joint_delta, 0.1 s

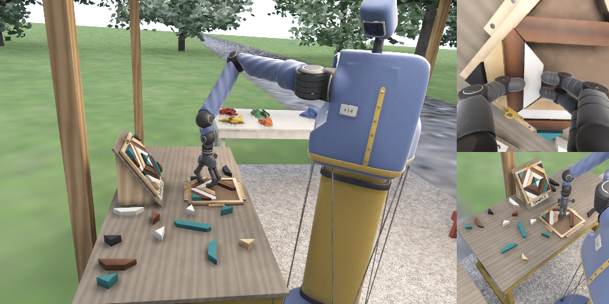R joints 79 121 -122 122 -51 -16 2, 143 -705 873, 0 1 -100, 14 99 1, 25, tips 0 -25 159, 15 23 160, -15 23 160. Torso joints 867. Base. Camera 1479 120 1659, -83 -44 -35, -49 87 6

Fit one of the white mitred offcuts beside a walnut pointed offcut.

R499501502501499500500486t500506497i500497499m500496499 B500500500
